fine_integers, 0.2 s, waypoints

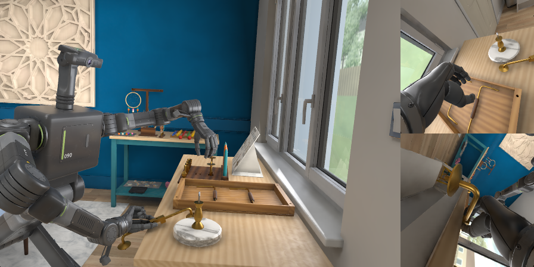R 421 36 16, 66 74 -16, -75 67 -1, 16, tips 15 31 125, 23 63 125, 6 61 126, -10 40 66, -21 39 59. L 501 312 233, 0 0 -100, -90 43 0, 37, tips 15 -21 124, 21 -73 125, 4 -73 125, -13 -72 121, -28 -74 109. Base. Camera 939 -850 499, -36 92 -14, 93 37 5
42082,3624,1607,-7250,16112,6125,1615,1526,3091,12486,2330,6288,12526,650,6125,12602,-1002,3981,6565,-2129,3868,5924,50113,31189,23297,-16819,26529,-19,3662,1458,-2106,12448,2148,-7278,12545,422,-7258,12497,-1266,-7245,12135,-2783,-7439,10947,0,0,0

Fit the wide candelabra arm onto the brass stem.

42132,3625,1593,-7246,16117,6122,1487,1518,3213,12391,2329,5966,12597,648,6144,12491,-1012,3994,6608,-2102,3866,5907,50133,31187,23284,-16818,26529,-13,3707,1450,-2111,12451,2145,-7285,12543,422,-7265,12494,-1269,-7252,12131,-2775,-7447,10944,2,9,2
